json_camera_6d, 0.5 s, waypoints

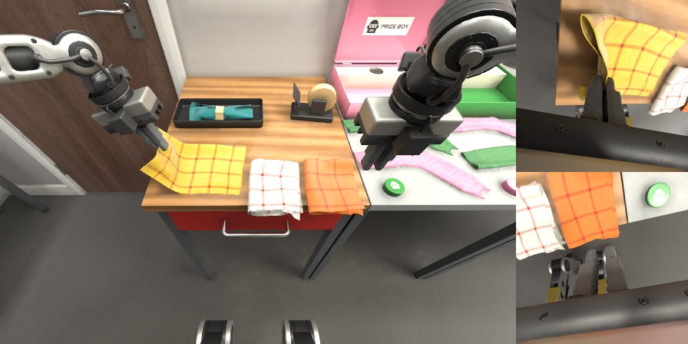R 198 -17 392, 0 54 84, 100 -1 1, 11. L -217 -60 508, 30 58 75, 95 -19 -23, 3. Base. Head 0 52. Camera 1251, 0 -62 -79
{"right": {"position": [0.198, -0.017, 0.392], "rotation": [-0.010, -0.841, 0.540, 1.000, -0.008, 0.006], "gripper": 0.011}, "left": {"position": [-0.217, -0.060, 0.508], "rotation": [-0.010, -0.790, 0.613, 0.953, -0.193, -0.234], "gripper": 0.003}, "base": [0.000, 0.000, 0.000], "head": [0.000, 0.908]}

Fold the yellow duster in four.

{"right": {"position": [0.199, -0.017, 0.392], "rotation": [-0.010, -0.841, 0.541, 1.000, -0.008, 0.006], "gripper": 0.011}, "left": {"position": [-0.175, -0.068, 0.499], "rotation": [-0.009, -0.788, 0.616, 1.000, -0.014, -0.003], "gripper": 0.000}, "base": [0.000, 0.000, 0.000], "head": [0.000, 0.908]}
